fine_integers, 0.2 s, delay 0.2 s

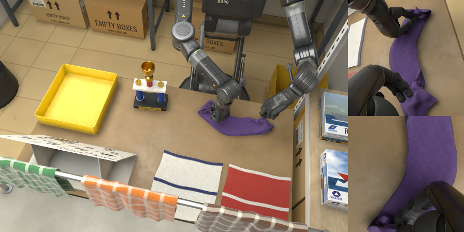R 508 -37 28, -45 -56 -69, 44 54 -72, 0, tips 14 39 125, 25 49 125, 6 51 126, -10 43 56, -22 42 51. L 527 210 87, -7 20 -98, -32 92 21, 32, tips 15 -23 124, 23 -70 126, 6 -70 125, -10 -41 66, -21 -39 60. Base. Camera 1293 -112 1173, -53 -7 -84, -14 99 1
50809,-3682,2763,-8888,-25243,10729,0,1412,3937,12506,2464,4875,12527,641,5081,12562,-961,4279,5598,-2181,4163,5116,52682,21028,8652,5164,-30488,-3259,3174,1503,-2324,12396,2327,-7022,12555,634,-6974,12494,-1023,-4051,6613,-2110,-3897,5964,0,0,0

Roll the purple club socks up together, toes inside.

51582,-2695,2537,-8884,-25242,10733,0,1916,7440,10669,1819,3188,11662,434,3416,11575,-970,4301,5582,-2149,4165,5117,52687,21057,8644,5165,-30486,-3271,3156,1492,-2257,12395,2328,-7016,12557,642,-7046,12453,-1027,-4053,6540,-2079,-3886,5968,0,-1,2
